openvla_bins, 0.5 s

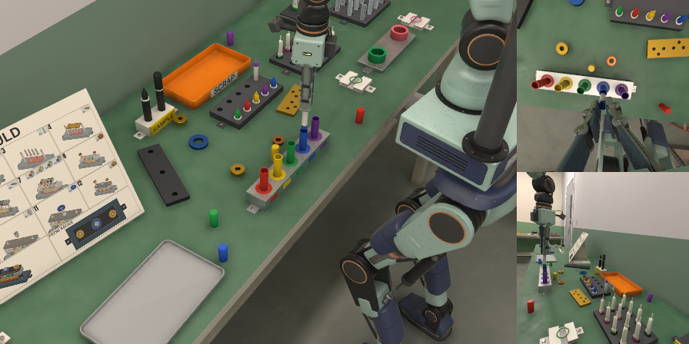R 106 -158 1405, -1 71 70, 22 -68 70, 11. Base. Camera 1051, 1 -71 -70

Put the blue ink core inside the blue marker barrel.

127 139 140 128 128 128 0 128 128 128
